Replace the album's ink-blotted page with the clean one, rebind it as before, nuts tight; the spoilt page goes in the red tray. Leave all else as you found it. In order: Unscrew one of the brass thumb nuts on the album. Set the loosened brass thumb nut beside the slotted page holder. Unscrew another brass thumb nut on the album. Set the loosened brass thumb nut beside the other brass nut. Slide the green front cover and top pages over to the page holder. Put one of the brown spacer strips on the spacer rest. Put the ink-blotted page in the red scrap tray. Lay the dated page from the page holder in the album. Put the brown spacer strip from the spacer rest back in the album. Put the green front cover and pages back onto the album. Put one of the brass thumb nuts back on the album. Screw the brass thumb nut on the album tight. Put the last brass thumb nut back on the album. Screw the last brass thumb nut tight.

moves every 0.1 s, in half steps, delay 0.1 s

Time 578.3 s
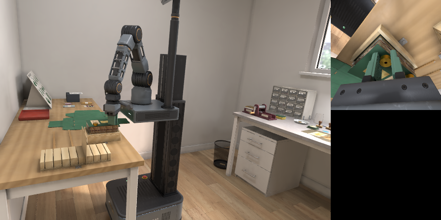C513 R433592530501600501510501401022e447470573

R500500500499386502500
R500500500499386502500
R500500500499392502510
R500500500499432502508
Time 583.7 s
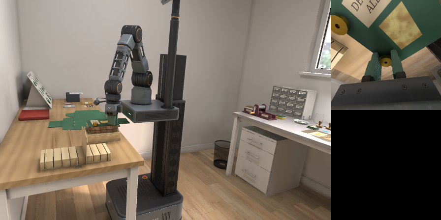C513 R433592530500600500489500599024e447470573

R500500500500386500500
R500500500500386500500
R500500500500386500500
R500500500499386502500
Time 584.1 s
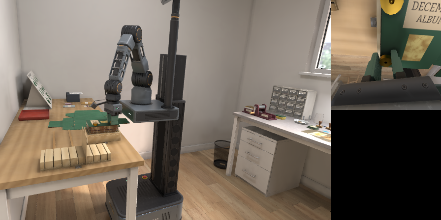C513 R433592530500600500419500559024e447470573

R500500500499386502500
R500500500500386500500
R500500500500386500500
R500500500499386502500
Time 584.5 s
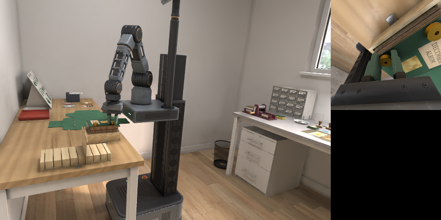C513 R433592530500600500402500479024e447470573

R500500500499386502500
R500500500500384503500
R500500500500386503500
R500500500499386502500
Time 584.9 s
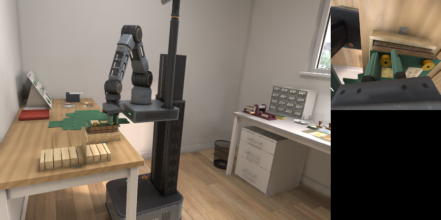C513 R433592530500600500450500413024e447470573

R500500500500386500500
R500500500499386502500
R500500500499386502500
R500500500500384500500
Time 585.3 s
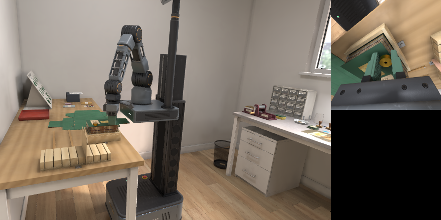C513 R433592530500600500531500405024e447470573

R500500500500386500500
R500500500499394502510
R500500500500432500507
R500500500500474500500
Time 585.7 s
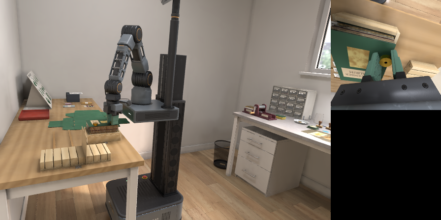C513 R433592530500600500585500448024e447470573

hold
R500498500500508500500
R500498500500546500500
R500500500500588500500
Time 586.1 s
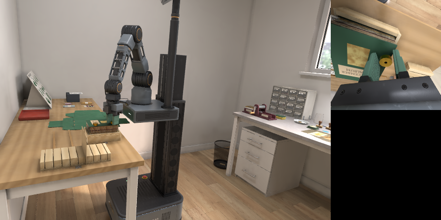C513 R433592530500600500579500438031e447470573

R500500500500610500500
R500500500500614500500
R500500500498612499500
R499500502498614499500
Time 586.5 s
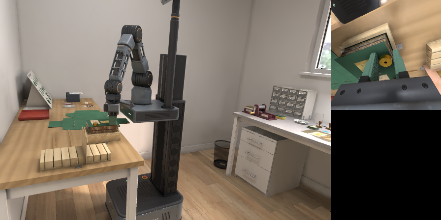C513 R433592530500600500509500400031e447470573

R499500502500614500500
R500500500500614500500
R501500498500614500500
R500500500501614498500
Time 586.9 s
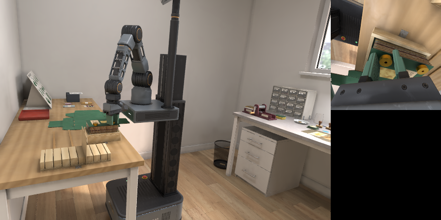C513 R433592530500600500432500427031e447470573

R500500500500612497500
R500500500498612499500
R500500500500614500500
R500500500500614500500
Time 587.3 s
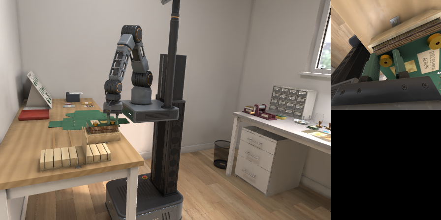C513 R433592530500600500400500500031e447470573

R500500500500614500500
R499500502500614500500
R500500500498614499500
R500500500498614499500
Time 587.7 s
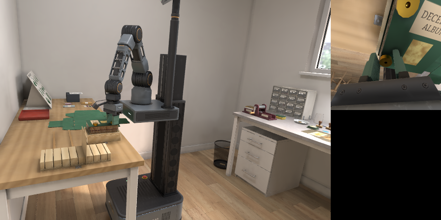C513 R433592530500600500433500575031e447470573

R500500500501614498500
R500500500501614498500
R500500500500612500500
R499500502500612500500
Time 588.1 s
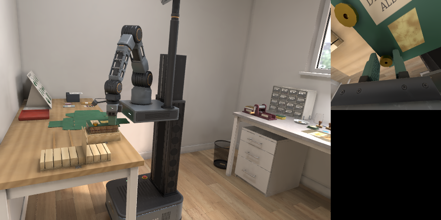C513 R433592530500600500510500599031e447470573

R500498500498614499500
R500500500498614499500
R500500500500614500500
R500500500500614500500
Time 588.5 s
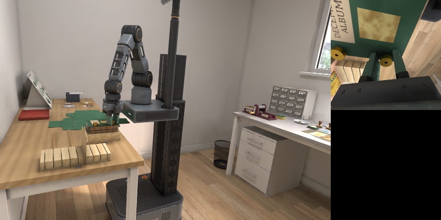C513 R433592530500600500580500559031e447470573

R500500500500614500500
R500500500500606500469
R500500500500570500500
R500500500500532500500
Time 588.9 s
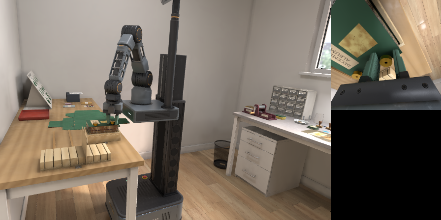C513 R433592530500600500600500493031e447470573

hold
hold
hold
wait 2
R500500500500454500500
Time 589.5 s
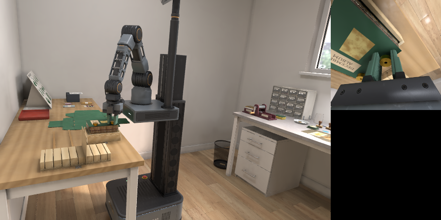C513 R433592530500600500599500489022e447470573

R500498500500408500500
R500498500500388500500
R500500500500386500500
R500500500500386500500
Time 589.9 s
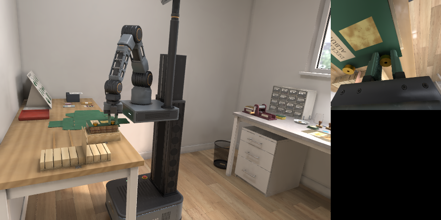C513 R433592530500600500587500550022e447470573

R500498500500388500500
R500500500500386500500
R500500500499386502500
R500500500499386502500
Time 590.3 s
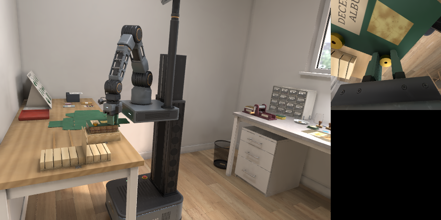C513 R433592530500600500521500598022e447470573

R500498500499388502500
R500500500499386502500
R500500500502386501500
R500500500502388501500
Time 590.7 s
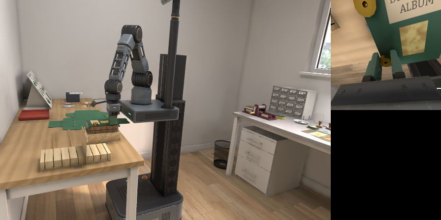C513 R433592530500600500442500582022e447470573

R500498500500394500500
R499494502500432500500
R499490502
R500492500
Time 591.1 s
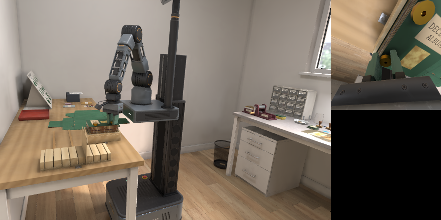C513 R433591530500600500406500534022e447469574

hold
hold
hold
R504476491500510500500
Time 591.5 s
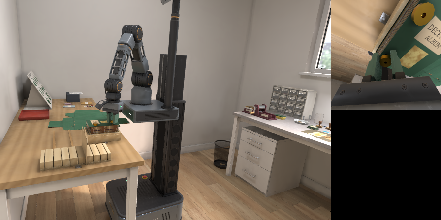C513 R433590530500600500406500534022e447469574

R512458477500518500500
R529466447500516500500
R543488417500512500500
R549502402500510500500
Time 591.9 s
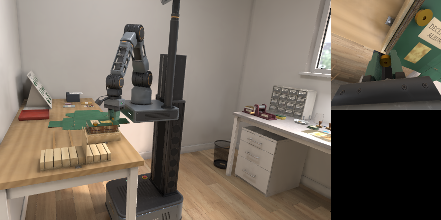C513 R438584520500600500410499544022e451469573

R549506405498510499500
R545526414498518499500
R538552427498526499500
R524582453498536499500
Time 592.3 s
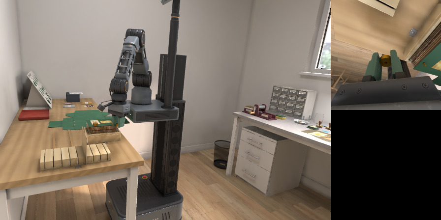C513 R448590501500600500417500555022e454479560

R508600481498542499500
R500598497500538500500
R497584500500532500500
R499562502498520499500
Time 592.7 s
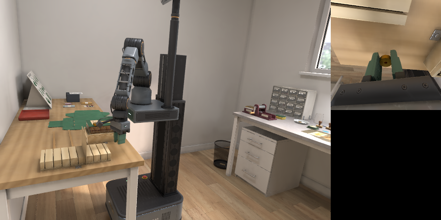C513 R449610499500600501434499576022e454491549

R499542502498510499500
R499522502500504500500
hold
hold
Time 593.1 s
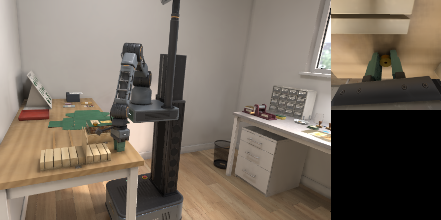C513 R449615499500600500438500579022e454495547

hold
hold
R500500500500500500517
hold
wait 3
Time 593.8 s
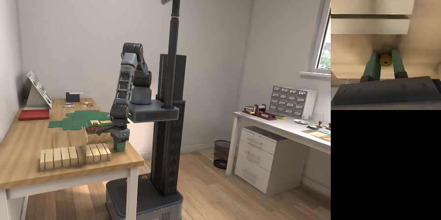C513 R449615499500600500438500579036e454495547

hold
R500496500500502500500
R500486500500510500500
R500470500500522500500
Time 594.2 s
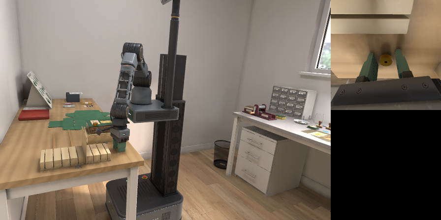C513 R449614499500600500441500580039e454494547

R500452500500538500500
R500436503500552500500
R500420503500564500500
R499408502500574500500
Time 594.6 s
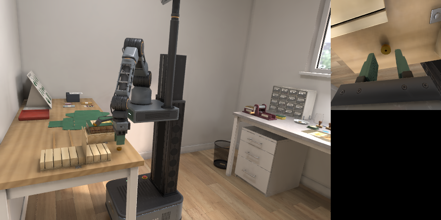C513 R449601499500600500473500596039e454486553

R495408504500578500500
R487418508501580498500
R469448519501580498500
R448478531500580500500
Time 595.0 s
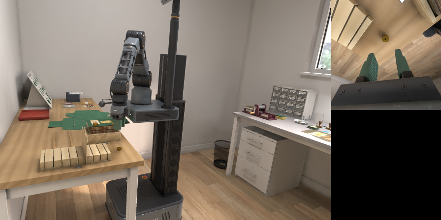C513 R446585501500600500530500595039e454476563

R435498539500580500500
R431502541500580500500
R431502541500580500500
R429502540500580500500
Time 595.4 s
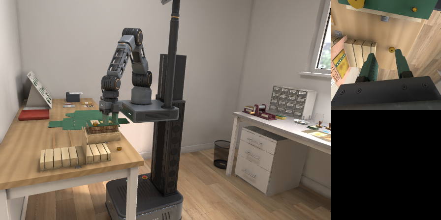C513 R431584509500600500578500562039e447474567

R432502540500578500500
R436502537500574500500
R444502533500564500500
R453502528500554500500
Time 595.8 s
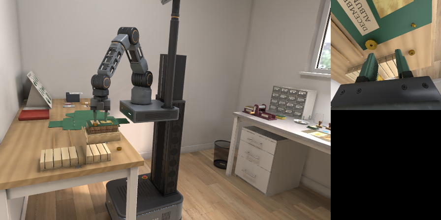C513 R418585517500600500599500513039e441473571

R466502520502538501500
R479500512502524501500
R491500506500512500500
hold
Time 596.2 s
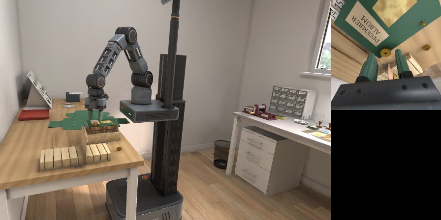C513 R413585520500600500600500492039e439473572

hold
R500500500
R500502500
R501516498
R501532498
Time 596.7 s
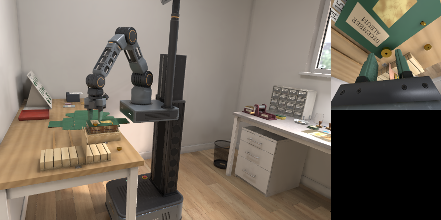C513 R413586520500600500600500492039e439473571

R500536497
R500528500500498500461
R500516500
R500508500500500500500
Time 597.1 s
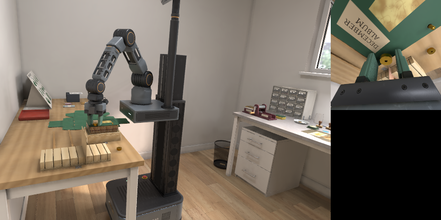C513 R413592520500600500600500493039e437476568

hold
R500500500
hold
hold
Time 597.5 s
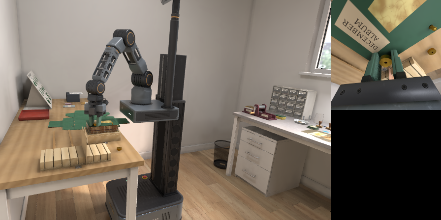C513 R413593520500600500600500493023e437477568

hold
hold
R500500500500456500500
R500500500500410500500
R500500500502390501500
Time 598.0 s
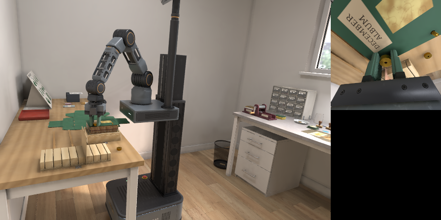C513 R413593520500600500597500523022e437477568

R500500500502388501500
R500500500500388500500
R500500500500390500500
R500500500499390502500
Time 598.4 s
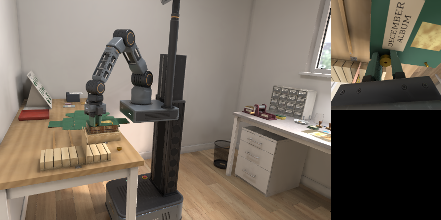C513 R413593520500600500550500587022e437477567

R500500500499390502500
R500500500500390500500
R500500500500388500500
R500500500499388502500
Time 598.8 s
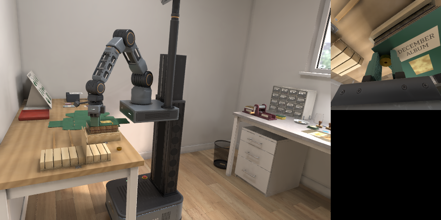C513 R413593520500600500471500596022e437477568

R500500500499390502500
R500500500499390502500
R500500500500388500500
R500500500500390500500
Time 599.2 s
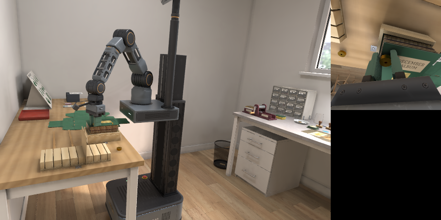C513 R413593520500600500411500545022e437477568

R500500500499390502500
R500500500499388502500
R500500500499390502500
R500500500500390503500
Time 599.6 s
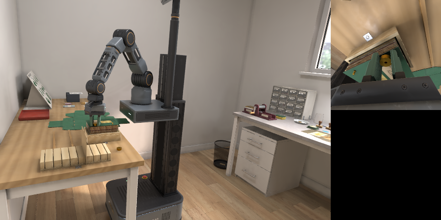C513 R413593520500600500406500467022e437476568

R500500500500390503500
R500500500499390502500
R500500500500388500500
R500500500499390502500
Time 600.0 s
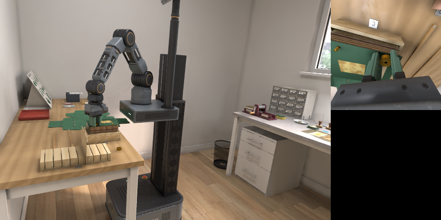C513 R413592520500600500459500409022e437477568

R500500500499390502500
R500500500499390502500
R500500500499388502500
R500500500499390502500
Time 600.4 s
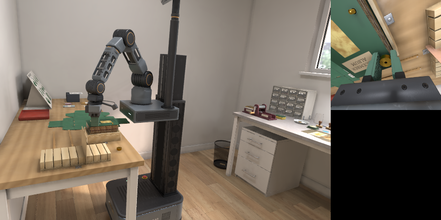C513 R413592520500600500538500408022e437477568

R500500500499396502510
R500500500500434500508
R500500500500476500500
hold
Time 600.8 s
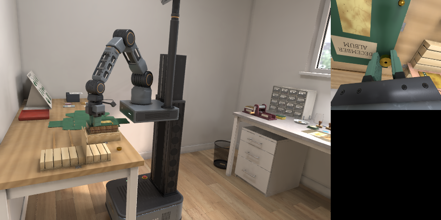C513 R413592520500600500578500437022e437477568

hold
hold
R500500500500508500500
R500500500500546500500
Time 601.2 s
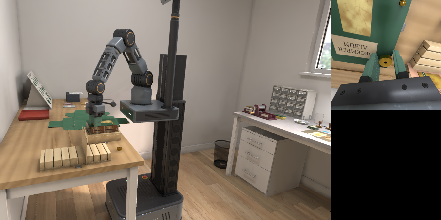C513 R413592520500600500576500435030e437477568

R500500500500588500500
R500498500500608500500
R500498500500612500500
R500500500500614500500
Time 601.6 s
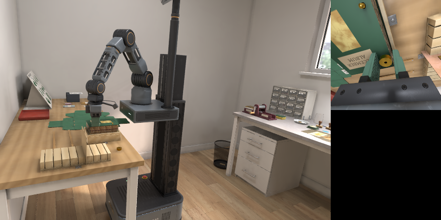C513 R413592520500600500515500401030e437476568

R500500500500614500500
R500500500500614500500
R500500500500614500500
R500500500498614499500
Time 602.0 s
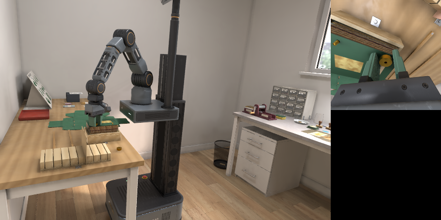C513 R413592520500600500436500423030e437477568

R500500500498612499500
R499500502500614500500
R500500500500614500500
R500500500500612500500
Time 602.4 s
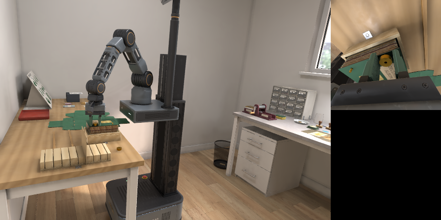C513 R413592520500600500400500495030e437476568

R500500500498614499500
R500500500498614499500
R500500500501614498500
R500500500501614498500
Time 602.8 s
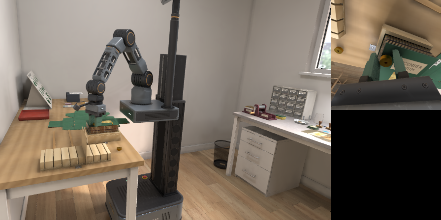C513 R413592520500600500429500570030e437477568

R500500500500614500500
R499500502500614500500
R500500500498612499500
R500500500498614499500
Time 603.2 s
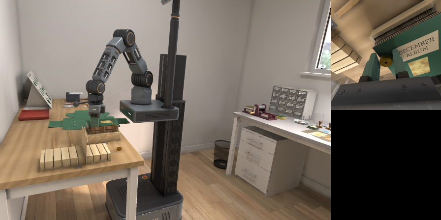C513 R413592520500600500504500600030e437477568

R500498500500614500500
R500498500500612500500
R500500500500614500500
R500500500500614500500
